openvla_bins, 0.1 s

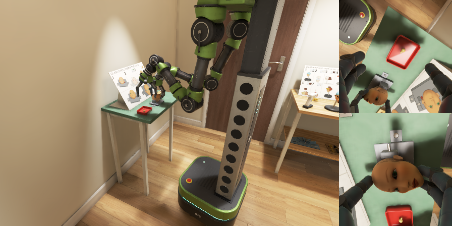R -100 -138 1395, -4 89 46, 90 23 -36, 71, tips 0 -45 145, 12 43 146, -12 42 146. L -154 -124 1196, -1 89 46, -100 -2 1, 100, tips 0 59 146, 12 -58 147, -12 -58 147. Base. Camera 1381, 1 -89 -46

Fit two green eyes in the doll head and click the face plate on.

128 130 129 128 128 128 113 128 128 128 128 128 128 128 128 128 128 128 128 128 128 128 202 128 128 128 128 128 128 128 128 128 128 128 128
